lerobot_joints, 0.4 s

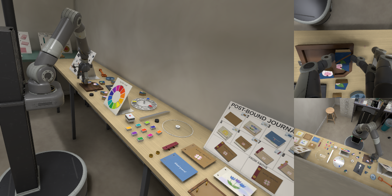R joints -28 32 28 106 -30 49 -42, 394 430 50, 0 8 -100, -7 99 8, 43, tips 0 -35 176, 30 94 176, 0 31 178, -30 95 176. Torso joints 657. Base. Camera 49 -1183 625, 49 77 -40, 86 -49 12
{"j1.pos": -28.0, "j2.pos": 32.4, "j3.pos": 28.2, "j4.pos": 106.5, "j5.pos": -30.3, "j6.pos": 48.8, "j7.pos": -42.0, "grip.pos": 28, "thumb_x.pos": 0.0, "thumb_y.pos": -34.8, "thumb_z.pos": 175.9, "index_x.pos": 30.3, "index_y.pos": 94.4, "index_z.pos": 176.4, "middle_x.pos": 0.0, "middle_y.pos": 31.1, "middle_z.pos": 178.1, "ring_x.pos": -30.3, "ring_y.pos": 95.1, "ring_z.pos": 175.9, "t1.pos": 656.8, "forward.pos": 0.0, "left.pos": 0.0, "turn_left.pos": 0.0}

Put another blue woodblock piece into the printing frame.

{"j1.pos": -28.4, "j2.pos": 33.4, "j3.pos": 27.7, "j4.pos": 106.4, "j5.pos": -30.6, "j6.pos": 47.7, "j7.pos": -41.3, "grip.pos": 18, "thumb_x.pos": 0.0, "thumb_y.pos": -25.2, "thumb_z.pos": 173.9, "index_x.pos": 30.3, "index_y.pos": 94.4, "index_z.pos": 176.3, "middle_x.pos": 0.0, "middle_y.pos": 17.5, "middle_z.pos": 174.6, "ring_x.pos": -30.3, "ring_y.pos": 94.8, "ring_z.pos": 176.1, "t1.pos": 656.8, "forward.pos": 0.0, "left.pos": 0.0, "turn_left.pos": 0.0}
